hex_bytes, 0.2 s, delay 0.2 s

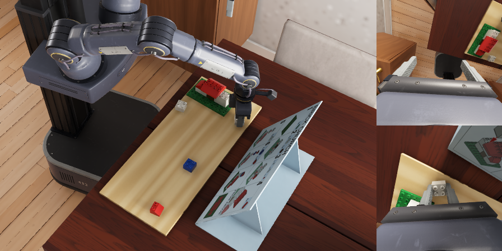R 210 1365 1033, 0 100 0, -3 0 -100, 31. L 190 1145 1365, 0 100 0, -36 0 -93, 110. Base. Camera 1391, 2 81 59, 100 -3 0

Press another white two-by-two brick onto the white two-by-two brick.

7D67C76CD8017FD872FFF800800800800800800000800800800
